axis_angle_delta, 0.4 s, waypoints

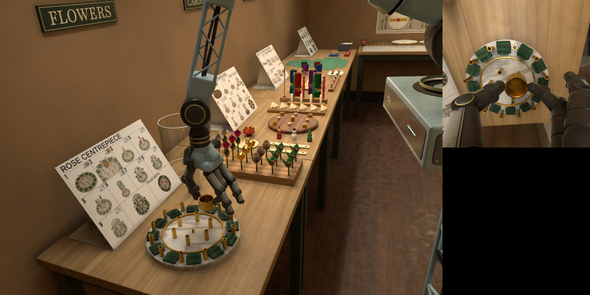R 659 -39 129, 0 0 -100, -95 31 0, 44, tips 0 -35 176, 30 101 173, 0 33 178, -30 100 174. Camera 377 817 692, 23 -88 -41, -97 -22 -7

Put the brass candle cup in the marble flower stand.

position: 3.4 3.9 -1.7; rotation: 0.00 -0.01 1.00 26.0; gripper: 3.0; thumb: 0.0 0.5 -0.1; index: 0.0 0.0 0.0; middle: 0.0 -0.8 -0.2; ring: 0.0 0.1 0.0
